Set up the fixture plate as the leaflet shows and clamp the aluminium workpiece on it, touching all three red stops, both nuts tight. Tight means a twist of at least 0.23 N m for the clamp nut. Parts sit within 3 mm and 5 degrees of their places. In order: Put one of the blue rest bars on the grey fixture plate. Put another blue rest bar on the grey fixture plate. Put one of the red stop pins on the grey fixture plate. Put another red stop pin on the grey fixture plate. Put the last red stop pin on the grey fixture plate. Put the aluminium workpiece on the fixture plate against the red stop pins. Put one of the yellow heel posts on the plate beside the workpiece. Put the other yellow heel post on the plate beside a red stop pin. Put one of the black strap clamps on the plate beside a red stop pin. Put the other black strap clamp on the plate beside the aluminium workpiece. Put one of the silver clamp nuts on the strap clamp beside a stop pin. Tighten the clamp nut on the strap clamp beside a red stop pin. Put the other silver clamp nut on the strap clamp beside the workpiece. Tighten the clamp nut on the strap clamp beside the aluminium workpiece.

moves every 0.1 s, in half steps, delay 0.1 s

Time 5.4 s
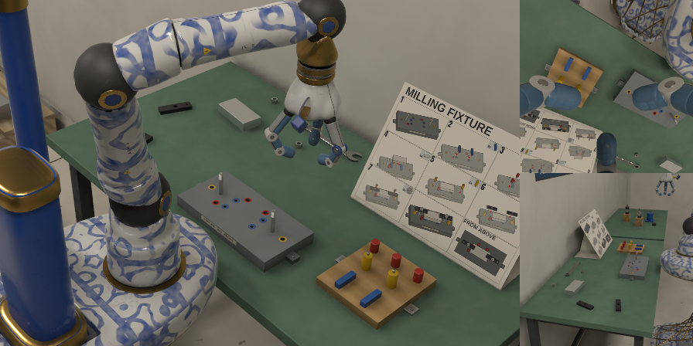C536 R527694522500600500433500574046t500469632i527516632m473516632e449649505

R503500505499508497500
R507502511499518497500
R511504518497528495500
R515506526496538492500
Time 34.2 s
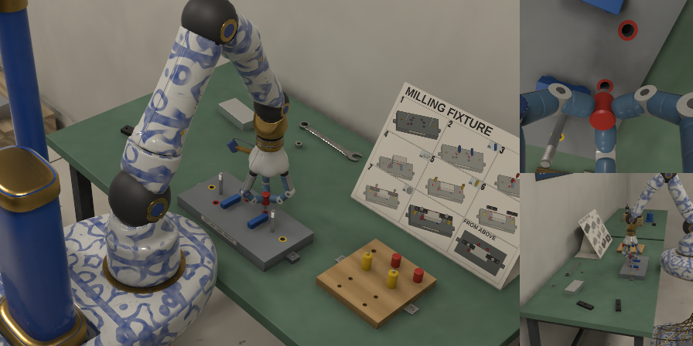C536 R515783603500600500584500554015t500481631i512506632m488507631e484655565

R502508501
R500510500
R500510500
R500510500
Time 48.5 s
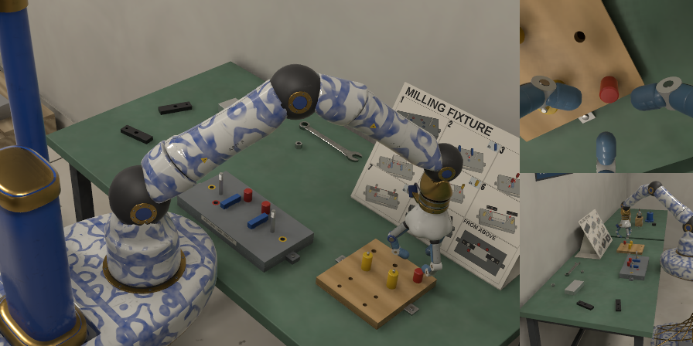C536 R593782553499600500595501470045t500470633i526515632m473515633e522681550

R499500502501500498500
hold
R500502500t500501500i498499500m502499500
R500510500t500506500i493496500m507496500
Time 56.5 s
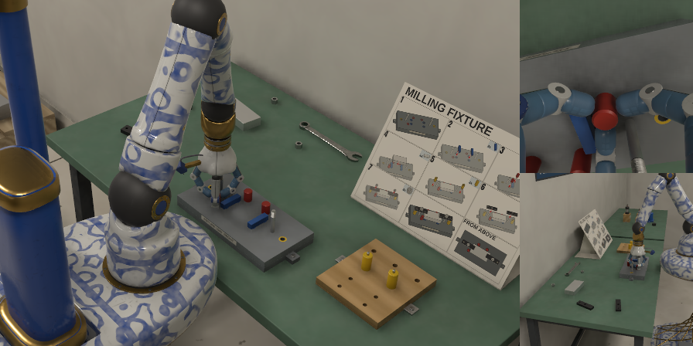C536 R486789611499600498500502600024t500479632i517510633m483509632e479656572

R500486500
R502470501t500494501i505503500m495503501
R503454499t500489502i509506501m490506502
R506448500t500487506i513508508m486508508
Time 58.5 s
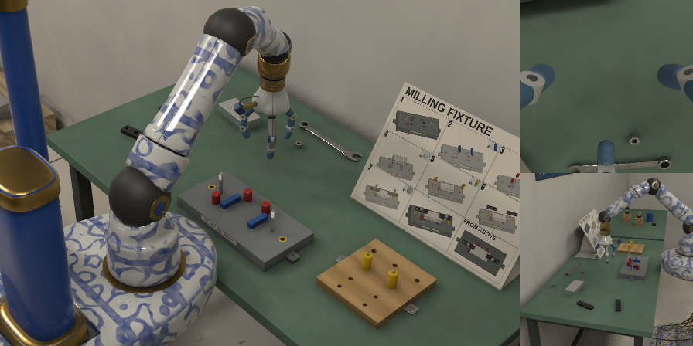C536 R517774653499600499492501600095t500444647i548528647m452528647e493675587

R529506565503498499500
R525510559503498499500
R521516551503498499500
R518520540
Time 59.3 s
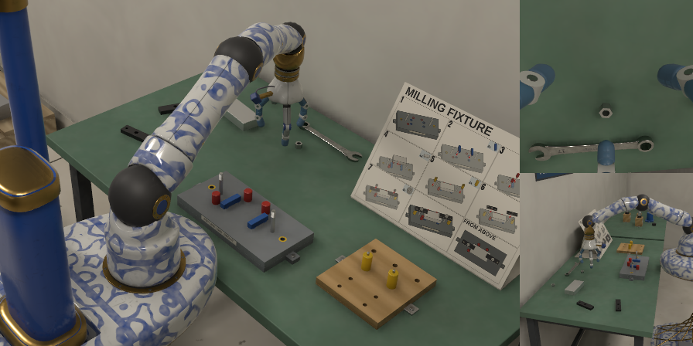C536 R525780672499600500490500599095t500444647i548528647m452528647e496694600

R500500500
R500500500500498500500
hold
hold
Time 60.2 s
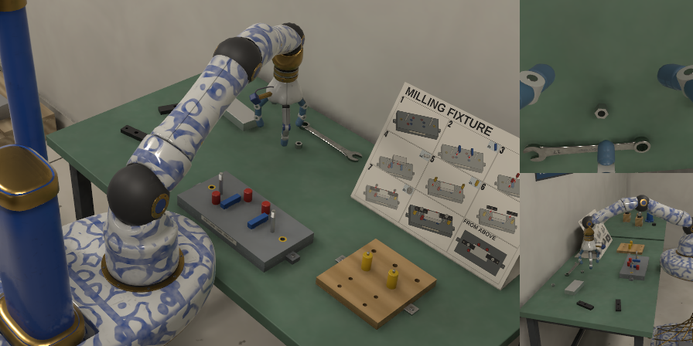C536 R522780675499600500489500599095t500444647i548528647m452528647e492694604

B504540500
B504545500
B505549500
B505550500
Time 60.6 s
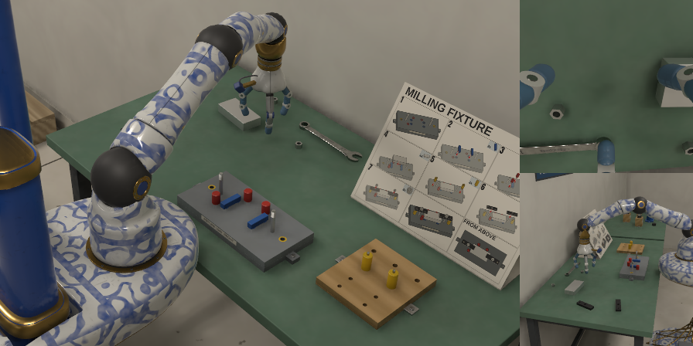C536 R510780692499600500489500599095t500444647i548528647m452528647e481694619

B504549500
B504545500
B504538500
B503531500
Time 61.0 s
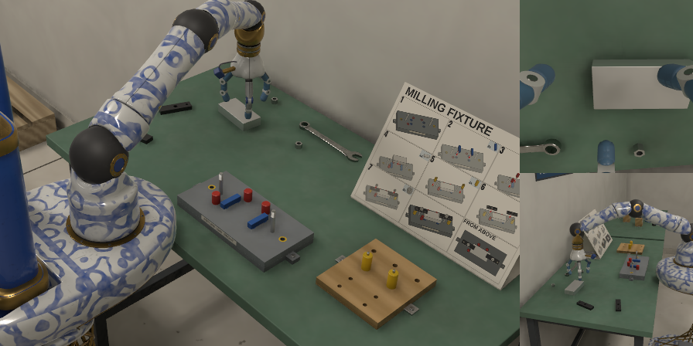C536 R498780707500600500489500599095t500444647i548528647m452528647e469694635

B502521500
B501510500
hold
hold
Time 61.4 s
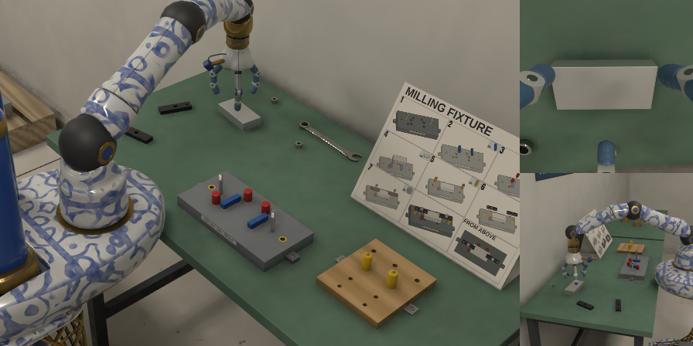C536 R495780712499600500489500599095t500444647i548528647m452528647e466694639

hold
hold
hold
R501514498
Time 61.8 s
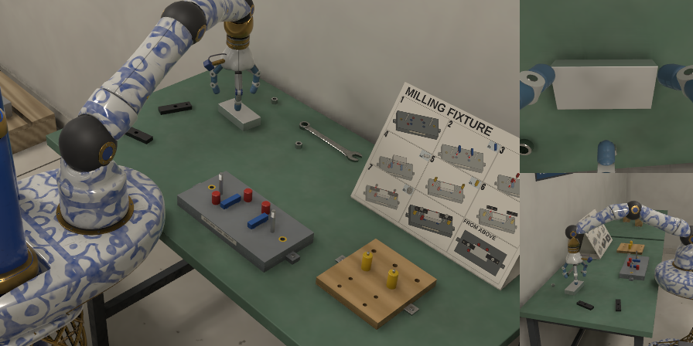C536 R495780712499600500489500599095t500444647i548528647m452528647e466694639

R501532496
R501544496
R501548498
R501546498
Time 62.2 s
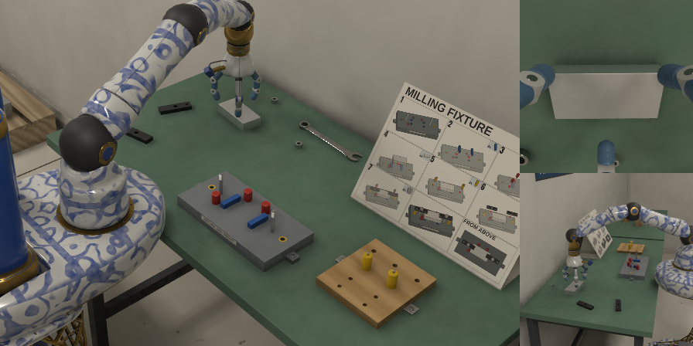C536 R495787711499600500489500599095t500444647i548528647m452528647e467697641

R500538500501500498500
R500526500
R498516499
hold
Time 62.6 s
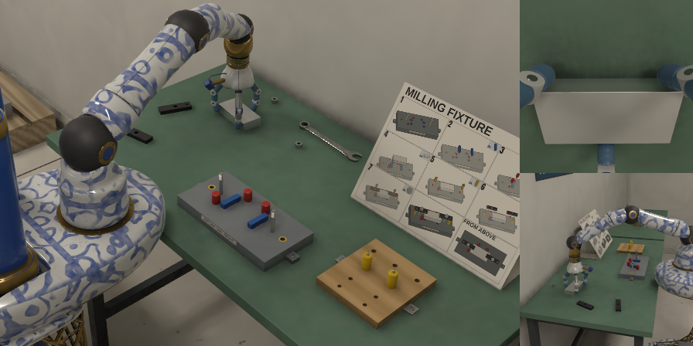C536 R495795711500600500489500599095t500444647i548528647m452528647e467700642

R500502500
hold
hold
R500498500
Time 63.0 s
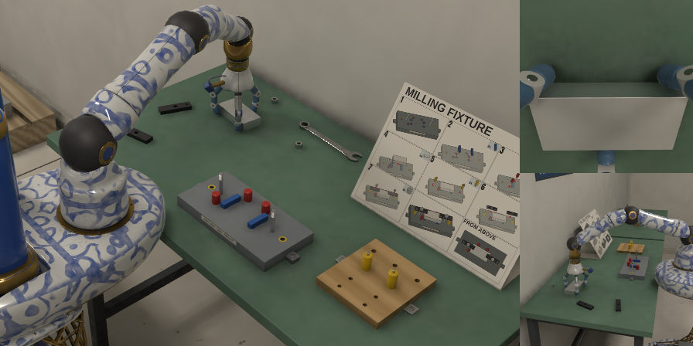C536 R495795711500600500489500599095t500444647i548528647m452528647e467700642

hold
R500498500
hold
R500498500
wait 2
Rt500503500i497499500m502499500
Rt500509500i493496500m507496500
Rt500512500i489494500m510495500
Rt500506499i497498500m504498499
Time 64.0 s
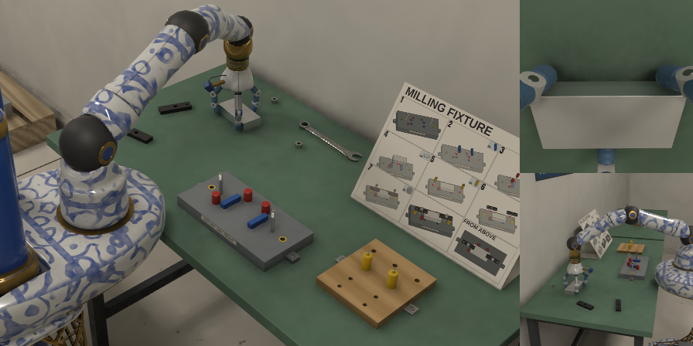C536 R495795711500600500489500599082t500451647i543525647m457525647e467700642

Rt500503499i494496499m505497499
Rt500507499i487493498m512493498
Rt500514498i480489496m520488496
R500498500i482492497
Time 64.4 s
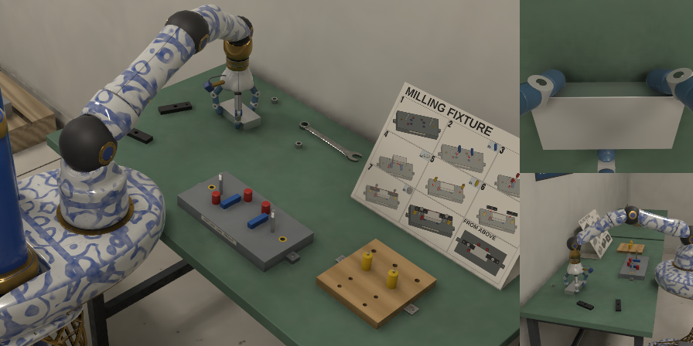C536 R495795711500600500489500599074t500454646i538520646m460523646e467700642

Rt500517497i482495495m524486494
Rt500514497i486500496m521487495
Rt500511498i487501497m520487496
Rt500509498i488503498m519486496
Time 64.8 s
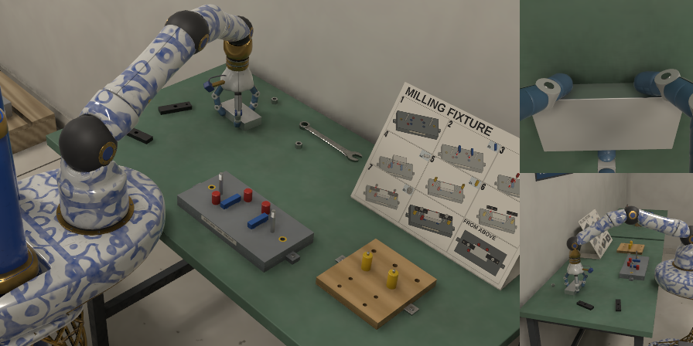C536 R495795711500600500489500599067t500460646i534515645m459524647e467700642

Rt500508499i488504498m518486496
Ri488504498m518486496
Ri488504498
Rt500509498i486503497m520485495
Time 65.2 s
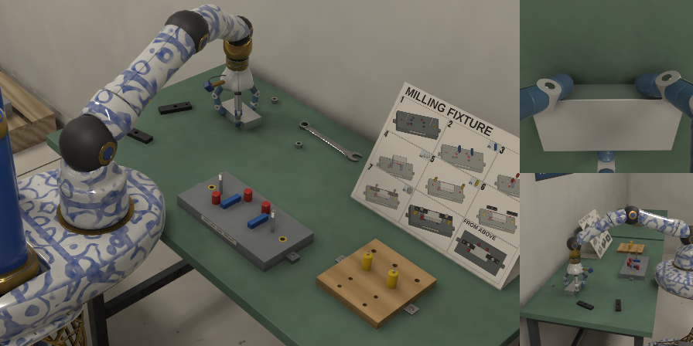C536 R495795711500600500489500599067t500460646i533517645m458524647e467700642

Rt500511497i486494495m524487494
Ri485493495m525486494
Rt500511497i485493495m526486494
R500494500i487497496m524486494
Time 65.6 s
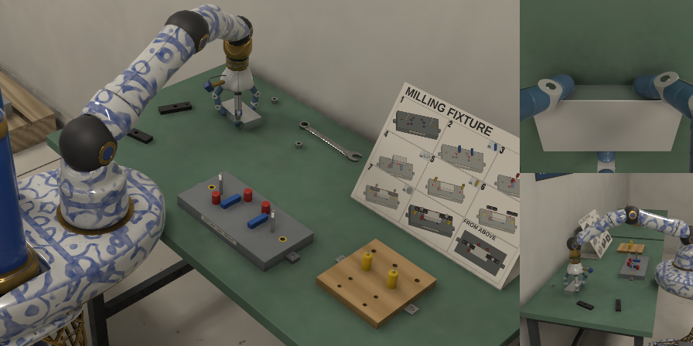C536 R495795711500600500489500599064t500461646i530513644m458525647e467700642

R499472496t500510498i489499498m523486495
R500444487t500508498i489501498
R500428468m521485495
R503424448500498500500
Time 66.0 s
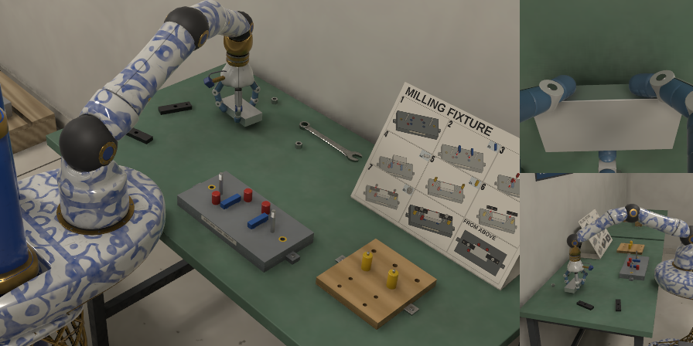C536 R495788709500600500489500599063t500462646i531512644m458525647e467692638

R504434432
R504444419
R504456413497498501500
R505464409497496501500i489502497
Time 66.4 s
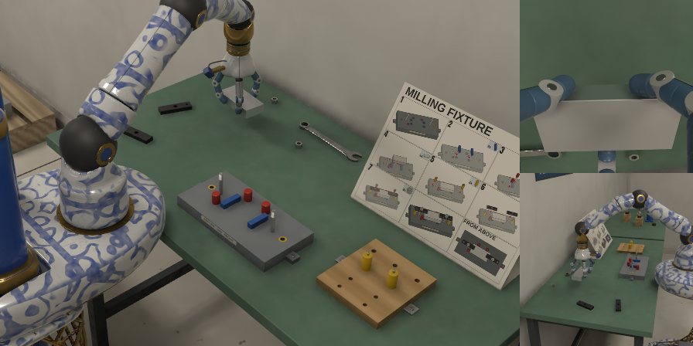C536 R496775694500600501488499599063t500462646i530512644m458525647e466675625

R503472408498496499500
R502476406
R503478404498498499500
R506482405499496502500i489503497
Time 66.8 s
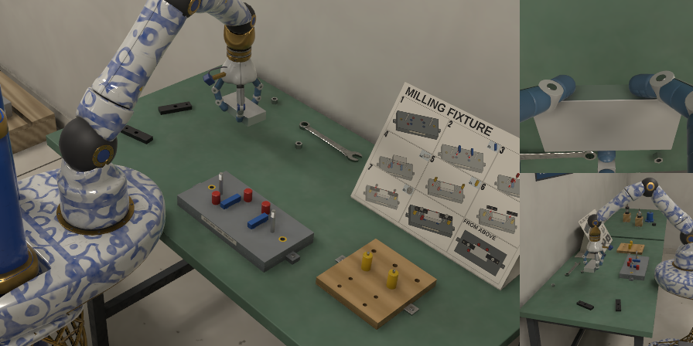C536 R496770672501600500486500599063t500462646i530512644m458525647e463663611

R506486405499496502500
R504488404
R503488404498498499500
R504490406498496499500
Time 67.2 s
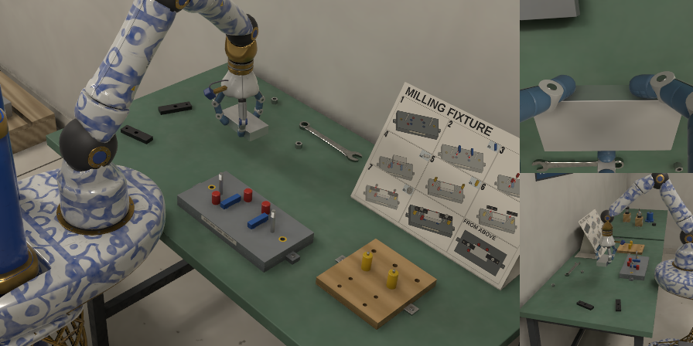C536 R497768654500600501484499599064t500462646i530513644m457525647e459655599

R506492405
R504492404498498499500t500507498i489504498m521485495
R504494404498498499500
R504496406
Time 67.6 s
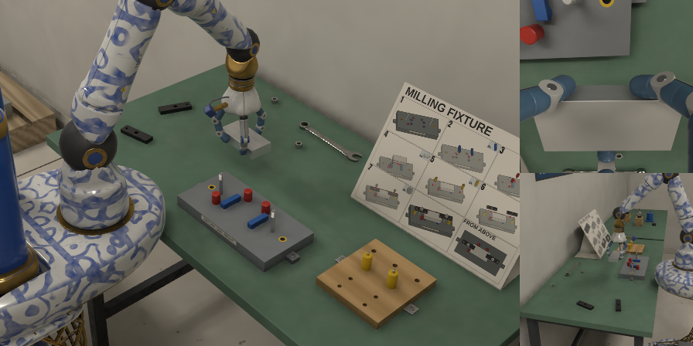C536 R498767633501600500481500598064t500462646i530513644m457524647e453650589

R506498407498498499500i491498497m523487495
R504498406498496499500
R503504408
R504512413i490500498
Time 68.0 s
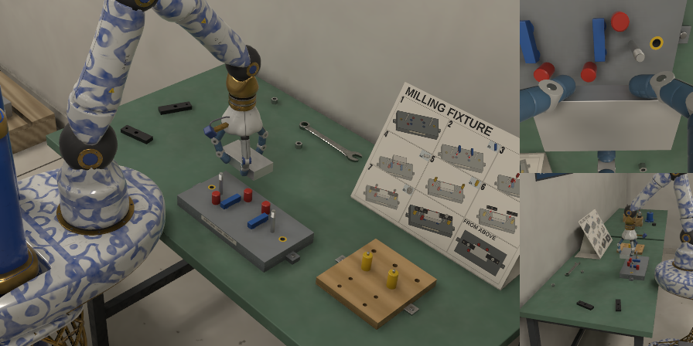C536 R499767610501600500479500598063t500462645i530512644m458525647e448648582

R503524434
R501528458500498500500i490502498m520486495
R502518482m519486496
Rt500507499
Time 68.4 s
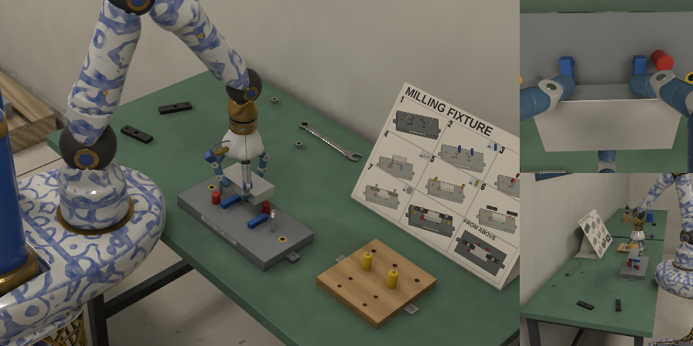C536 R500773600500600500478500598064t500462645i530512644m458525647e450648579

Ri490502498
hold
R498498499t500508498i489501498m521486495
R497506495t500509498m522485495
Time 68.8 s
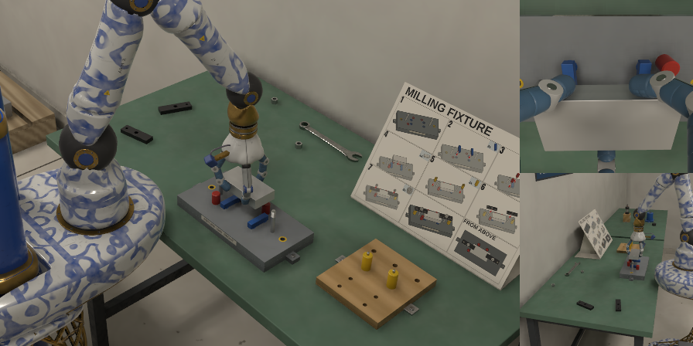C536 R500773600501600500478500598064t500462646i530512644m457525647e450648580

R497514491502502501500i488501497
R497522491503502499500
R495526490503502499500
R496524492i488501497m523484494
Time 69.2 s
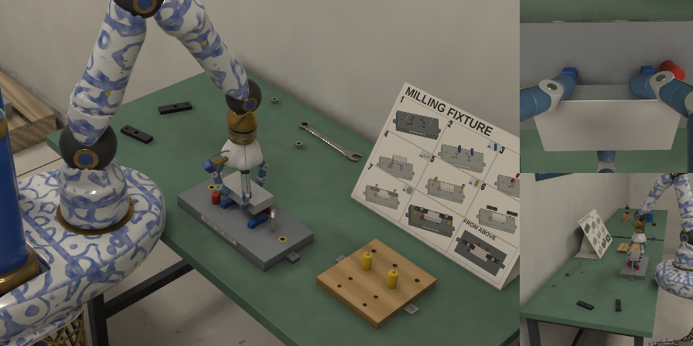C536 R499777598501600501479499598063t500462646i530512644m457524647e454650579

R497522495
R498520499
R500514500
R500510500
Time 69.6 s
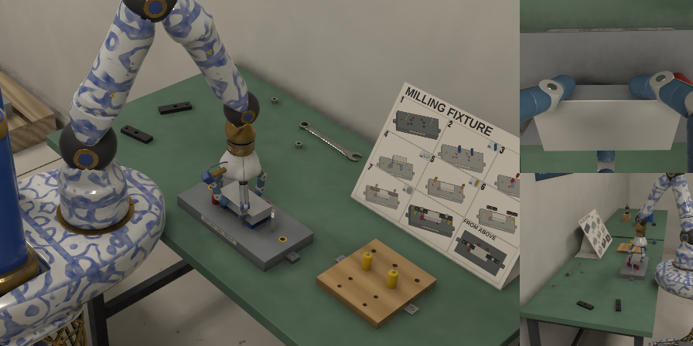C536 R499783597500600501480499598063t500462646i530512644m457524647e458651580

R500506500
R499502502
R501498504
R500496506
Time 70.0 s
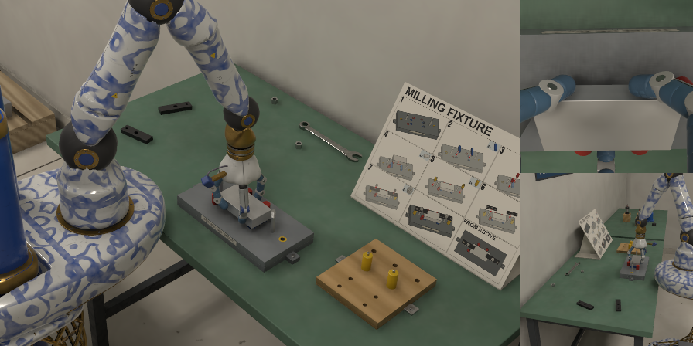C536 R499784598501600501480499598063t500462646i530512644m457524647e459652580

R499496508
R500498506
R501498504
Ri487502497
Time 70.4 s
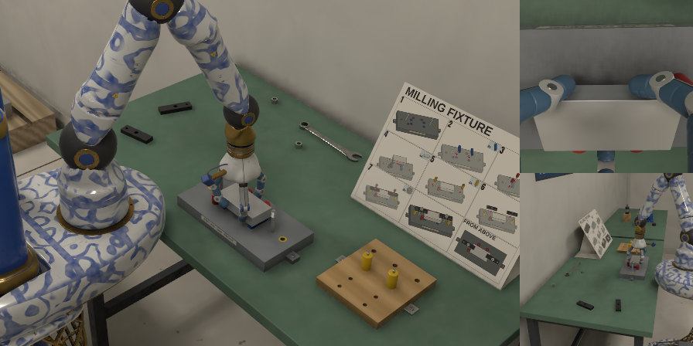C536 R499784599501600501480499598063t500462646i530512644m457524647e460652581

R499496502
hold
hold
hold
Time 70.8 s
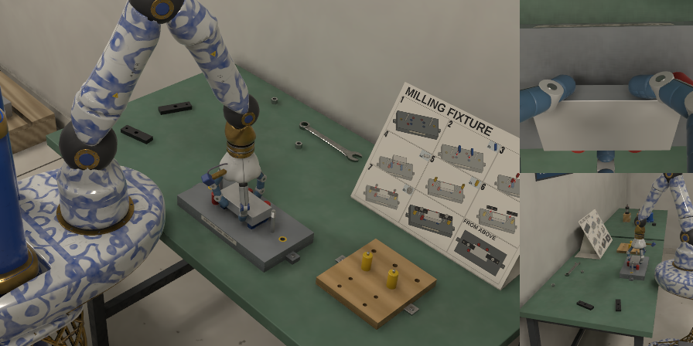C536 R499784599501600501480499598063t500462646i529512644m457524647e459652581

R500498500t500507498i491501498m518488497
R500496500t500502499i497501499m506496499
Rt500500501i500500501m499500500
Rt500499501i501501502m499500500
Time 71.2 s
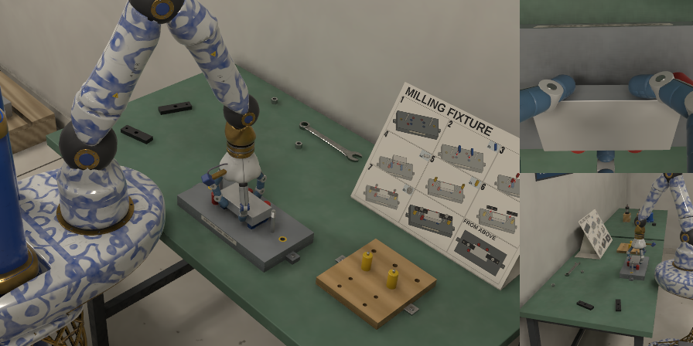C536 R499784599501600501480499598065t500461646i530512644m456525647e459652581

Rt500498501i501501502m499501500
Rt500498500i502502501m499501500
Rt500492500i507506501m496503500
Rt500489500i512511501
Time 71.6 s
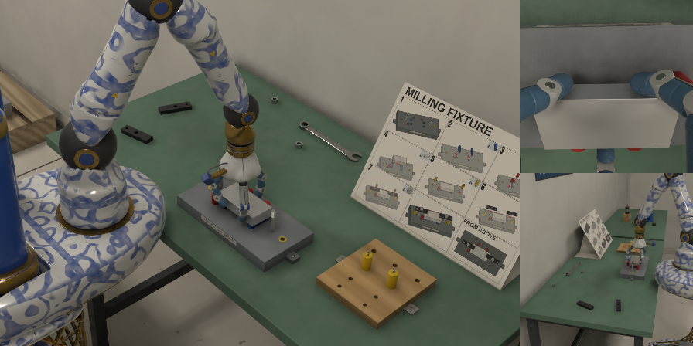C536 R499784599501600501480499598072t500458647i533514646m454526647e459652581

Rt500490500i511511501m498502500
Rt500495500m501500500
R500496500t500504500i495499497
R505476497t500511496i489495492m506497500
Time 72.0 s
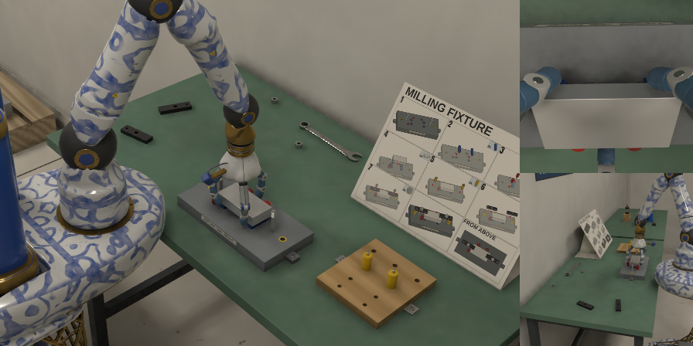C536 R499783599501600501480499598086t500449647i542524647m452527647e459652581

R518454491t500512494i489495491m509495499
R549450474t500511490i489495488m509495498
R578460456t500510489i496498494m510494493
R597472448t500504495i497498495m510494489
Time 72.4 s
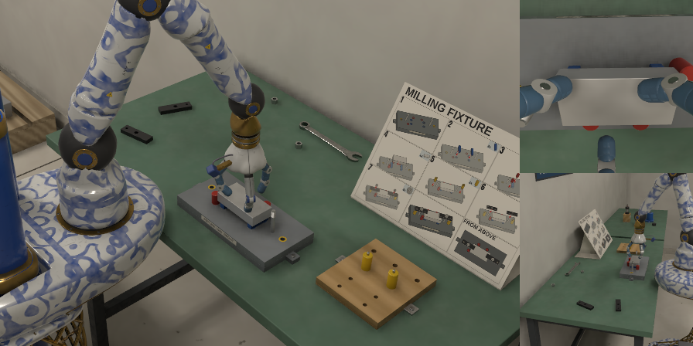C536 R506775595501600501480499598061t500463639i529517635m461523646e456650577

R600484447i499499498m510494488
R603492444m504498494
R604496442498500499500m503498496
R601498443t500501498
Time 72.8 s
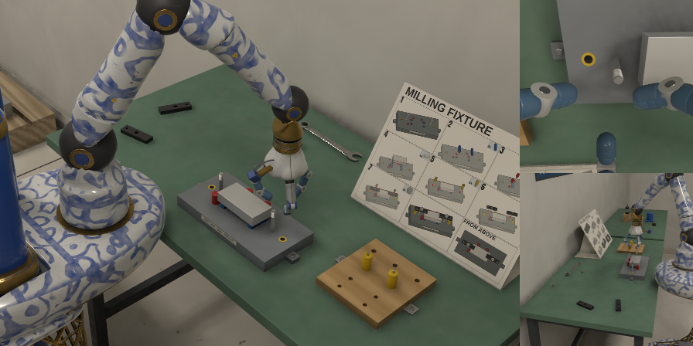C536 R528771583500600501480499598050t500466636i527516632m472516634e469657572

R601500445t500503497
R603504444499498497500t500503499i499499500
R601506445t500503501i494497498m506497498
R596512448t500501500i499500500m501500500
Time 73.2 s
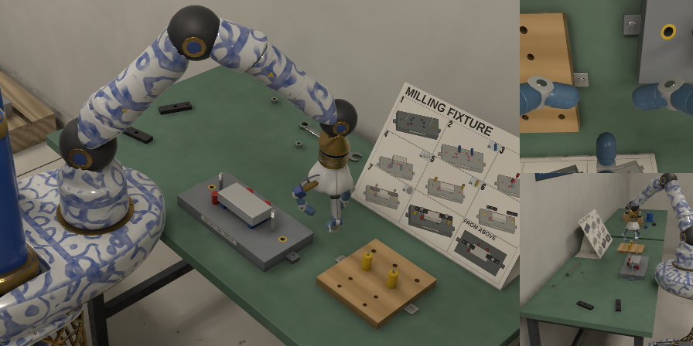C536 R550772571499600501479499598046t500468634i527515632m473516633e482668567

R585518453t500503498i496498498m504498498
R561526468t500500498i503501501m497501501
R537530483m498501501
R517520493
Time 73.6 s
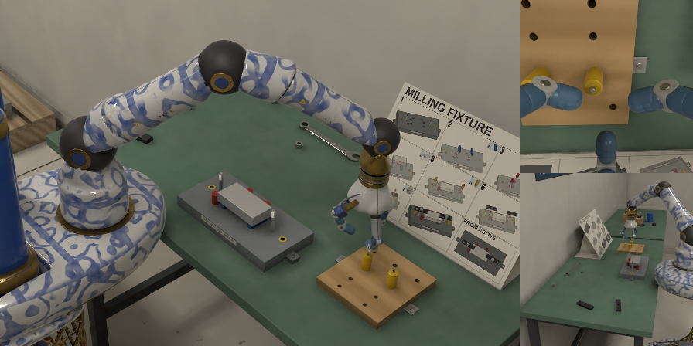C536 R566777562499600500479499598043t500470632i525515632m474515632e492680564

hold
R500500500
R500500500500500500500
R500500500
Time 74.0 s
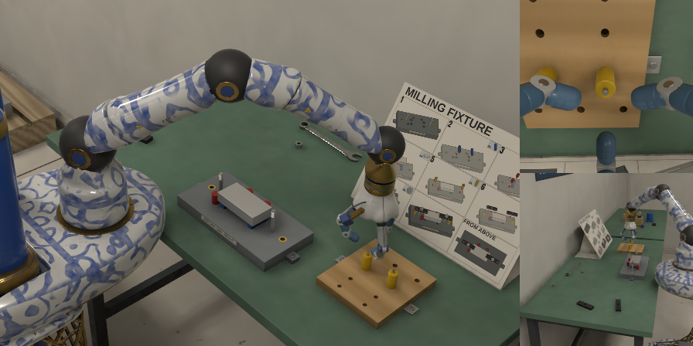C536 R567778562500600500479500598045t500469632i527515632m474515633e493681564

hold
R499500502t500501500i498499500m503499500
R500512500t500507500i493496500m507496500
R499524497t500510500i490494500m510494500
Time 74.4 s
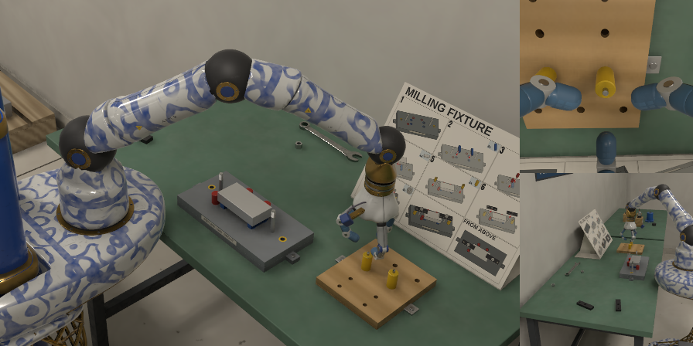C536 R567779562500600500479500598040t500471632i525514632m476514633e493682564

R499534496t500512500i490494500m510494500
R499540497t500510500i494497500m505497500
R498538499i495498500m505497500
R498530499t500501500i497498500
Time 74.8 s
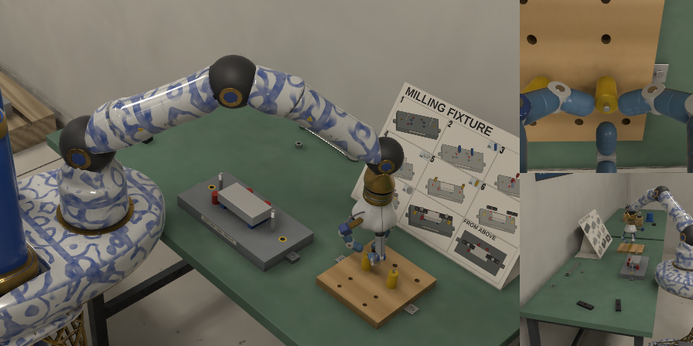C536 R567786561500600500478500598018t500484633i515509633m485509633e495685563

R498522499t500497499i499500499m501499499
R500514500t500500498i496498497m504498496
R500508500t500503498i494497496m506497495
Rm506497496
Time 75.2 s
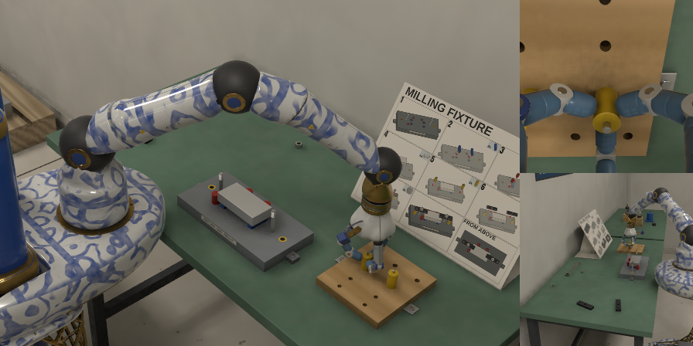C536 R567790561500600500478500598017t500483631i515508632m486508632e496687563

Ri494497497m507497497
R501500498t500504498i493496496m508496496
Ri492496496
Rt500505497i492496495m509496495
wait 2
R497476501
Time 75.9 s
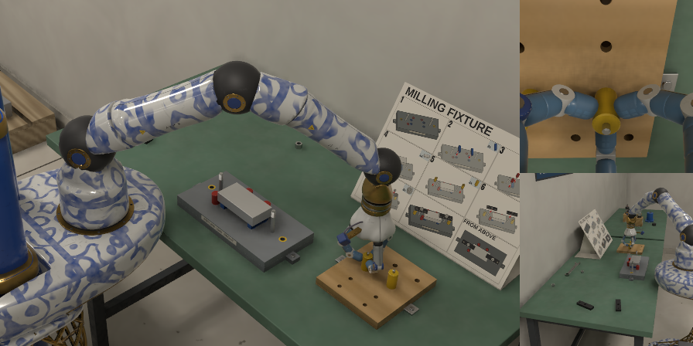C536 R567789561500600500478500598016t500484631i514508631m486507631e496687563

R492452504500498500500
R463440515500488500500
R433446530500478500500
R411458540500470500500
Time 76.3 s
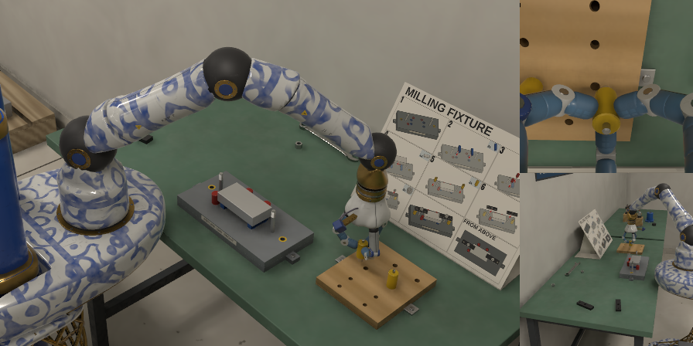C536 R559779564501600500470500595016t500484631i514508631m486507632e488675564

R403474544499464502500
R399486544499462502500
R399494544499462502500
R406498542501466503500
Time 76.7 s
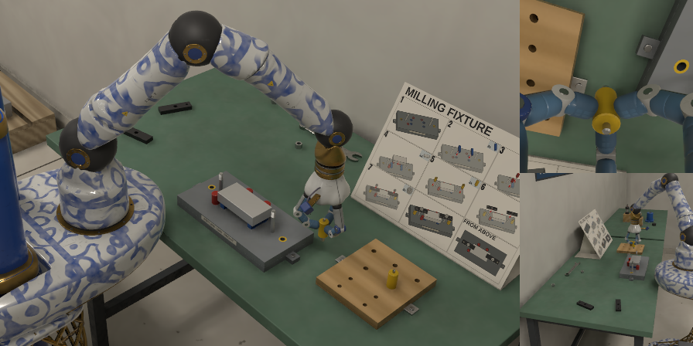C536 R535776575501600500443501582016t500484631i514508631m486507632e475662567

R418502538501472503500
R437512530501480503500
R458518520501486503500
R478512509
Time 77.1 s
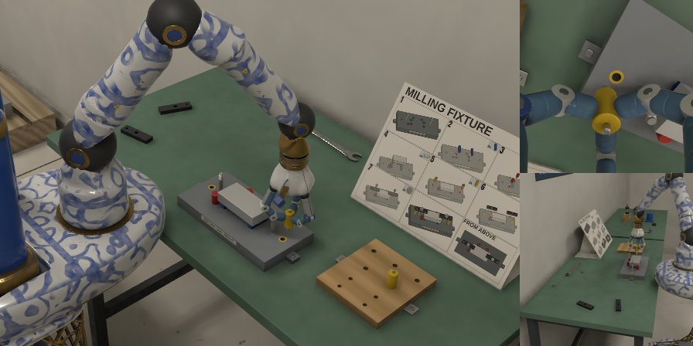C536 R524778580500600500433500574016t500484631i514508631m486507632e468657568

R492504504500498500500
R500498500500500500500
hold
R500500500
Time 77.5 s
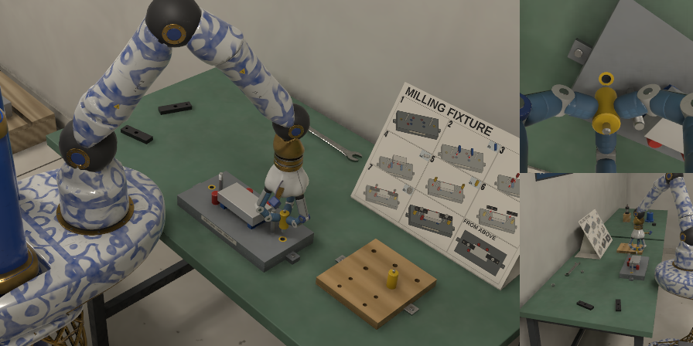C536 R523778580500600500433500574016t500484631i514508631m486507632e468657568

R500504500
R500508500
R500510500502500501500i491497495
R498510499
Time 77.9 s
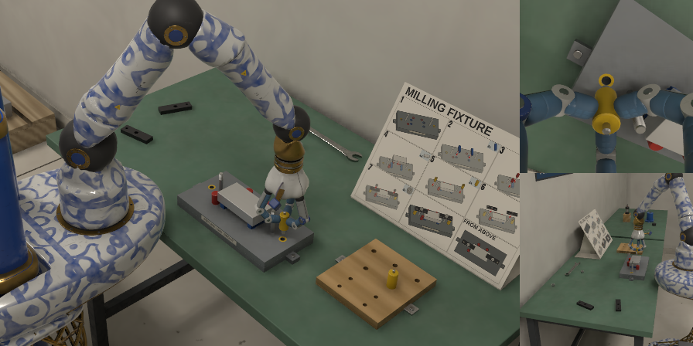C536 R523780580500600501433499574016t500484631i514508631m486507632e469658568

R498510499
R500510500
R500510500
R500510500
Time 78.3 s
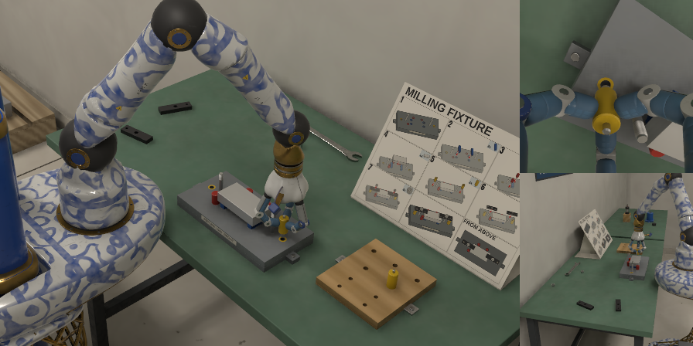C536 R523783580499600501432499574016t500484631i514508631m486507632e471659568

R500510500
R500510500
R500510500
R500510500
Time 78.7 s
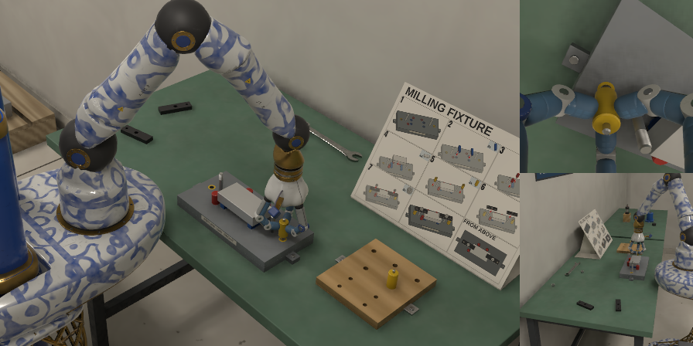C536 R523785580500600501433499574016t500484631i514508631m486507632e472660568

R500510500
R500510500
R500508500
R500506500
